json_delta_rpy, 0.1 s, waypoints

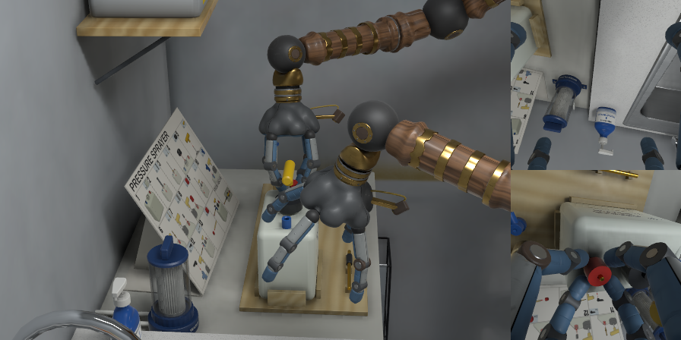R 618 230 207, -18 26 -95, 21 95 22, 32, tips 0 -25 178, 26 0 178, 1 26 178, -25 0 178. L 403 543 268, 36 5 -93, -91 23 -34, 195, tips 0 110 179, 110 0 179, 0 -110 179, -110 0 179. Base. Camera -191 1672 1084, 47 -76 -45, -86 -52 -3

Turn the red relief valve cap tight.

{"right": {"position": {"x": 1.1, "y": 1.9, "z": 0.5}, "rotation": {"roll": -0.1, "pitch": 0.1, "yaw": 18.8}, "grip": 0.17, "thumb": {"thumb_x": 0.0, "thumb_y": -1.6, "thumb_z": 0.6}, "index": {"index_x": 0.2, "index_y": 0.0, "index_z": 0.0}, "middle": {"middle_x": -0.7, "middle_y": 1.2, "middle_z": 0.1}, "ring": {"ring_x": -1.8, "ring_y": 0.0, "ring_z": -0.1}}, "left": {"position": {"x": -0.1, "y": 0.8, "z": -0.3}, "rotation": {"roll": -0.2, "pitch": 0.0, "yaw": 0.6}, "index": {"index_x": 0.1, "index_y": 0.0, "index_z": 0.0}, "ring": {"ring_x": -0.1, "ring_y": 0.0, "ring_z": 0.0}}, "base": {"forward": -0.2, "left": 0.3, "turn_left": 0.0}}
